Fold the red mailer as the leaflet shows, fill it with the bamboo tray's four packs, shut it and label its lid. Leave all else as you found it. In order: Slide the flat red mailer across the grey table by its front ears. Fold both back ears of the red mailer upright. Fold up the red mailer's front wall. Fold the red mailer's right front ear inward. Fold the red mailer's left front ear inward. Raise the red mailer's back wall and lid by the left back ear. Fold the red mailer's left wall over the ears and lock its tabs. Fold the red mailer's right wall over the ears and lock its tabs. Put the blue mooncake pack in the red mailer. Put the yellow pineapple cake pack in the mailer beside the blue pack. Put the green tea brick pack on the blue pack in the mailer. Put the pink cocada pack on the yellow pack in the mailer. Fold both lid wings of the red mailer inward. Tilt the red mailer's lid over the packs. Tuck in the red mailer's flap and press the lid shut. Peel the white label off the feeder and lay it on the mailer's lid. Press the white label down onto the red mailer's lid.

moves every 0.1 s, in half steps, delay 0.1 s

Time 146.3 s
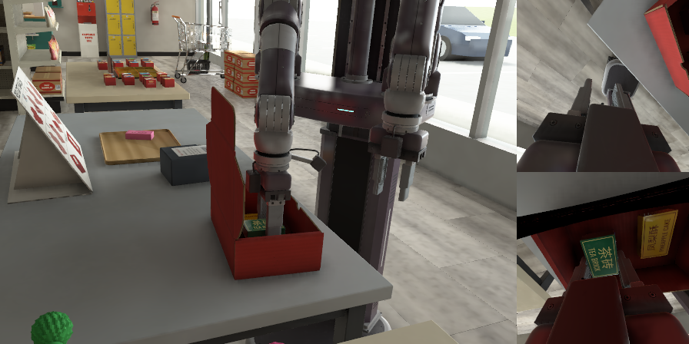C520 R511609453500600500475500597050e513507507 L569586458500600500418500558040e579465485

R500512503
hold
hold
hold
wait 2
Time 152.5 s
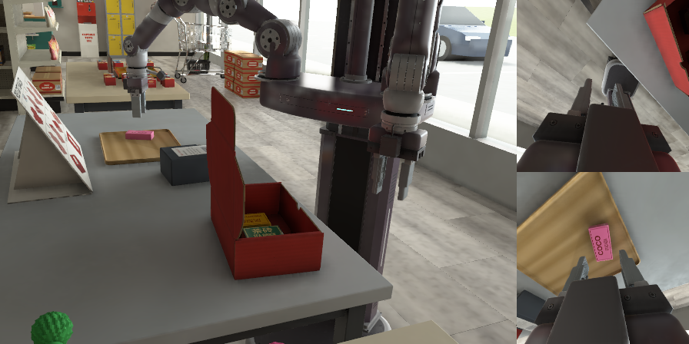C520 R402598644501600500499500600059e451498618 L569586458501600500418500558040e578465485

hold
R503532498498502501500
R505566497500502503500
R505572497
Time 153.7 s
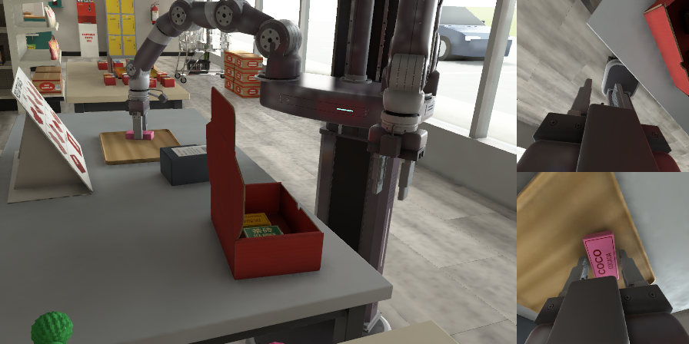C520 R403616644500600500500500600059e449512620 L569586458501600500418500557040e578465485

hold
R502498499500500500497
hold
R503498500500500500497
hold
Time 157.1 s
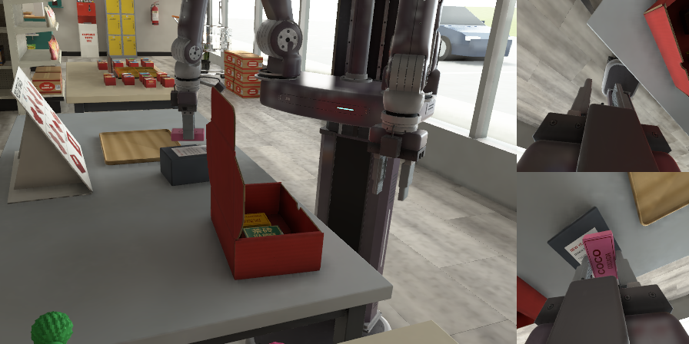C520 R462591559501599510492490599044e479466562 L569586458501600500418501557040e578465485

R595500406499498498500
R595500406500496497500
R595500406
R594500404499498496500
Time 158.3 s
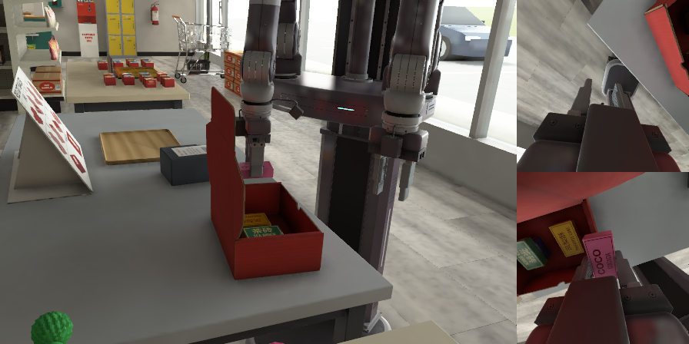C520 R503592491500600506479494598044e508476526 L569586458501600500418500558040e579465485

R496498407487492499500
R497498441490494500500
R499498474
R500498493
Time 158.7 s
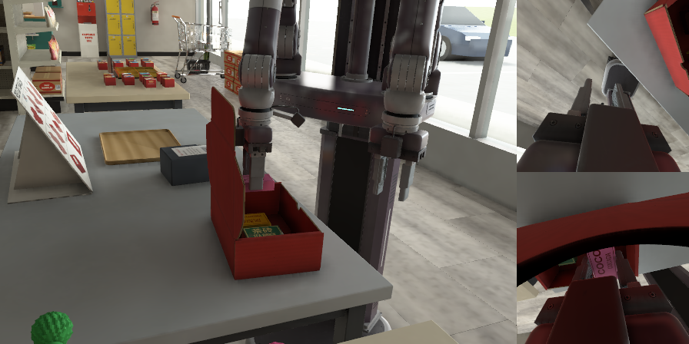C520 R502592477500600500475499597044e508480522 L569586458500600500418500558040e579465485

hold
hold
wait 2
R498498504
hold
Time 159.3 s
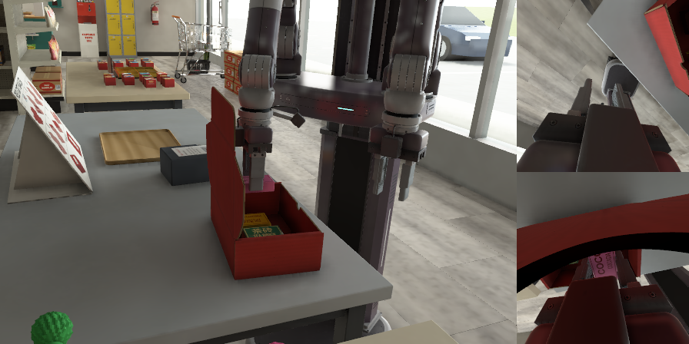C520 R502592477500600500475500597044e508480522 L569586458500600500418500557040e579465485

hold
R500498503
hold
R500504503
R498534504
R496564505500498500500
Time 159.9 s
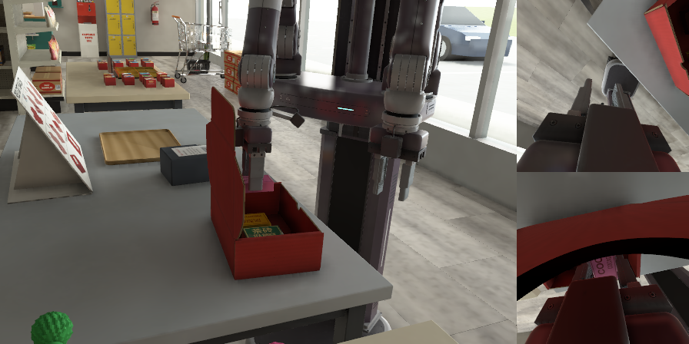C520 R502593477500600500475500597044e508482521 L569586458500600500418500558040e579465485

R496576505
R500568503
R501548504500500500500
R502528503
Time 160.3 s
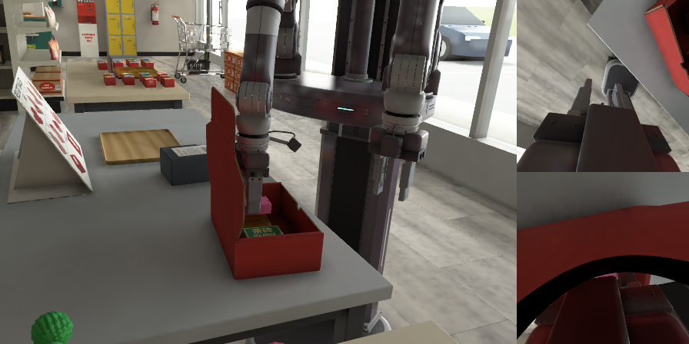C520 R501608478500600500474500597044e507493516 L569586458501600500418500558040e579465485

R500512503
hold
hold
hold
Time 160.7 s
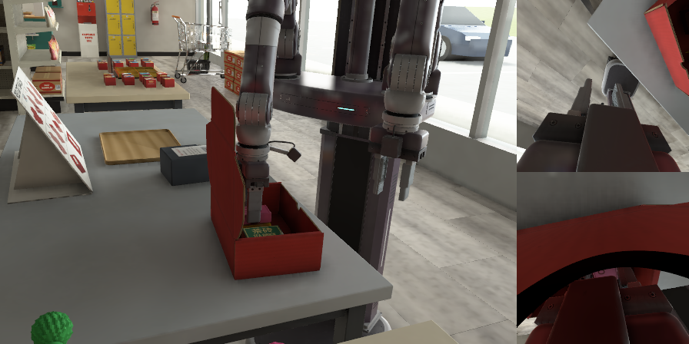C520 R501610478500600500474500597044e507494515 L570586458500600500418500557040e579465485

R500502503500500500512
hold
hold
hold
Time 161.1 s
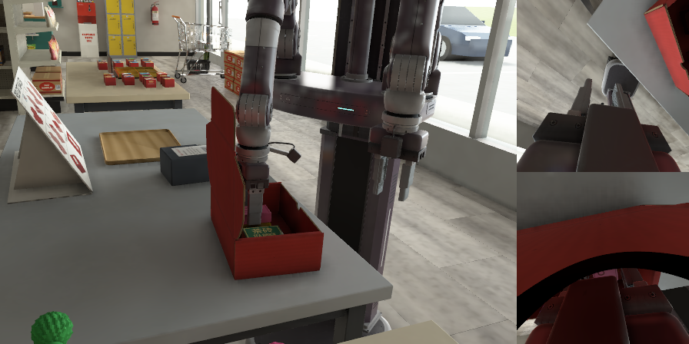C520 R501611478500600501474499597056e507494515 L569586458500600500418500558040e579465485

hold
hold
R500484500
R498460501
R499430508
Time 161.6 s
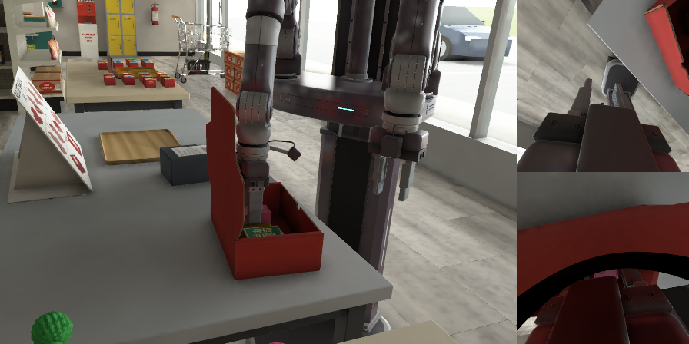C520 R501607477500600500474500597056e507491516 L569586458500600500418500558040e579465485

R501406522502500499500
R499414550508500497500
R496450591514500495500
R494482619518500494500
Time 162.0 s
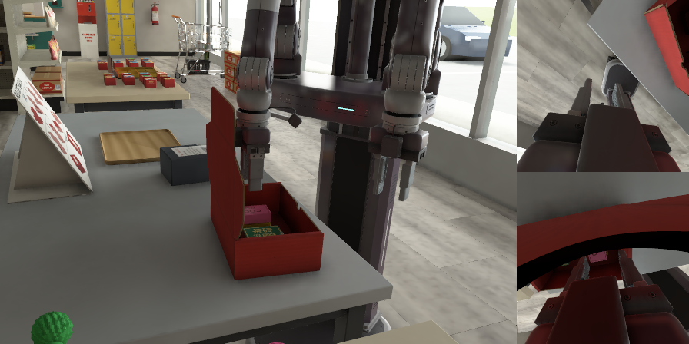C520 R501592484501600503474497597056e507480523 L570586458500600500418500558040e579465485

R494496629520500493500
R491498632520498493500
R485498631520494493500
R466494622514486495500
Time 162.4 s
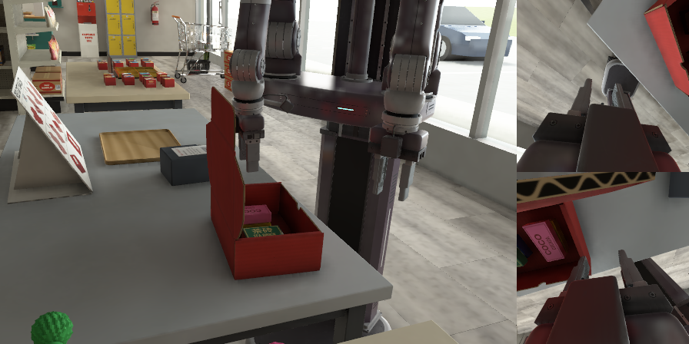C520 R499591514506598517472485595056e503471533 L569586458500600500418500558040e579465485

R443488609508476497500
R420482591499464498500
R400478566490452500500
R389474544484446502500
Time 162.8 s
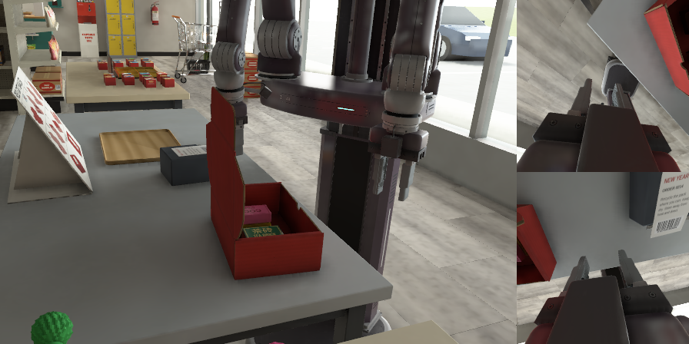C520 R483587532504599516449488585056e494466545 L569586458500600500418500558040e579465485

R383472529480442502500
R392474520480446502500
R416480516483458504500
R446486511491474504500
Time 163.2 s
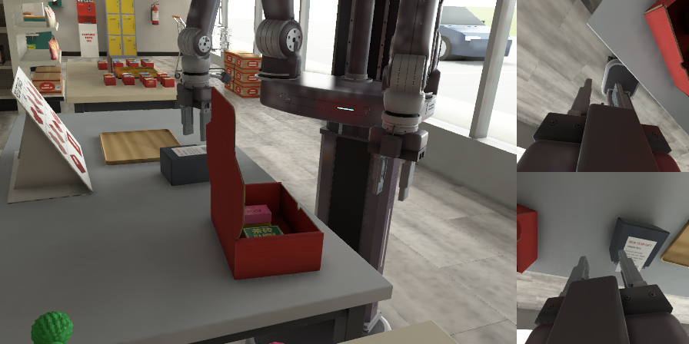C520 R462583536501600502422500562056e485462556 L569586458501600500418500557040e579465485

R475492506497488502500
hold
hold
hold
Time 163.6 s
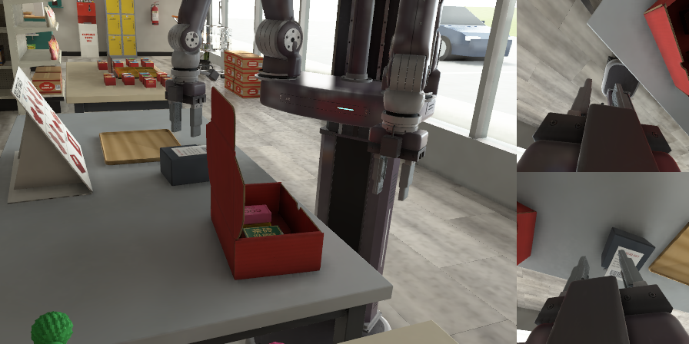C520 R459582537500600500418500558056e484462557 L569586458501600500418500557040e579465485

hold
hold
R504498502
hold
hold
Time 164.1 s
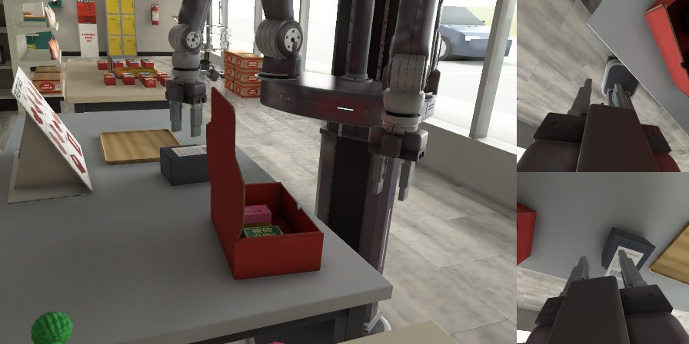C520 R459582537500600500419500558056e485462557 L569586458501600500418500558040e579465485

hold
B500503498
B500510490
B499520478
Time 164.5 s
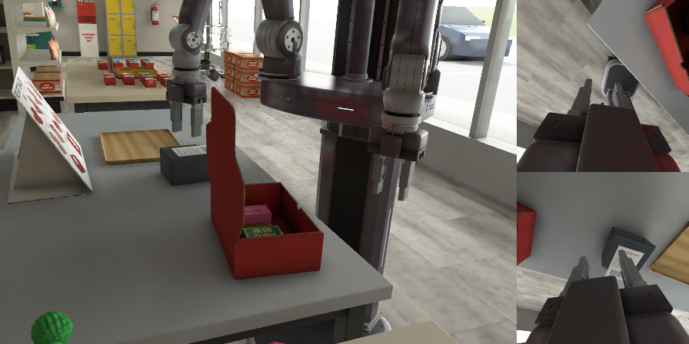C520 R460582537500600500419500559056e486462557 L569586458501600500419501558040e579465484

B499530467
B499540457
B499549447
B500557439
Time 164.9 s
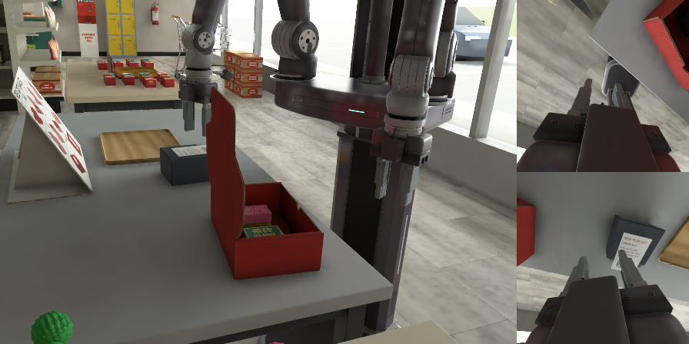C520 R470582541500600500427500568056e498462557 L569586449501600500426501568040e582466474

B500563433
B500567429
B501568426
B501569425
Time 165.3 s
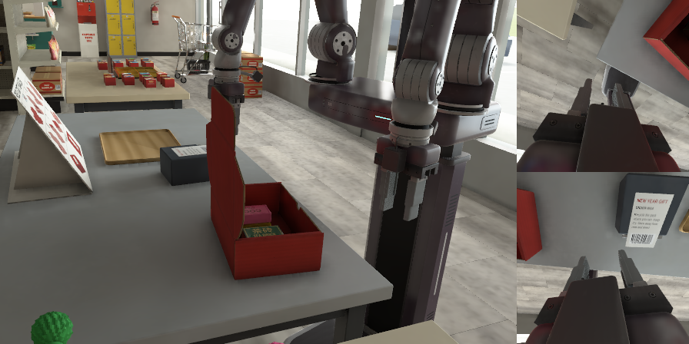C520 R489582544500600500442500582056e519462554 L566586433501600500442500581040e584465455

B501569426
B500566429
R500500500 B500562434
B500555441
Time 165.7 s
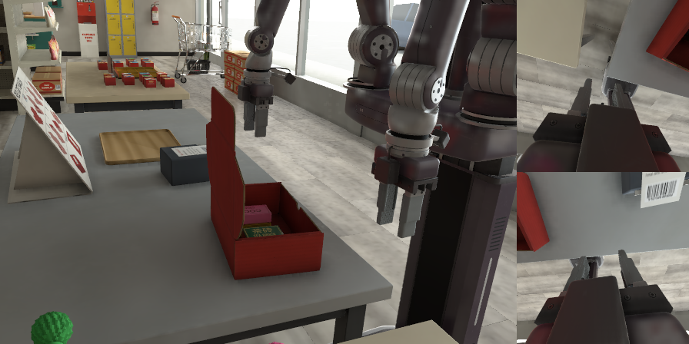C520 R507582542500600500461500592056e539462547 L560586418501600500460500592040e582465436

B500548448
B500539457
B499530468
B499519480
